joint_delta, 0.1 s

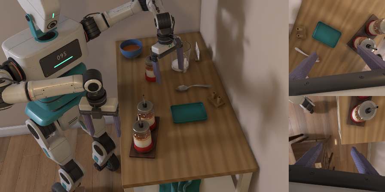R joints 116 21 -106 78 -65 90 108, 514 -106 256, 0 0 -100, 82 57 0, 92. L joints 119 56 -104 96 103 -93 32, 488 313 261, 11 -2 -99, -12 -99 0, 128. Torso joints 358. Base. Camera 1215 -547 1163, -54 51 -67, 73 67 -8

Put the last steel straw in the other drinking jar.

L507527483439500460412500 B500500500
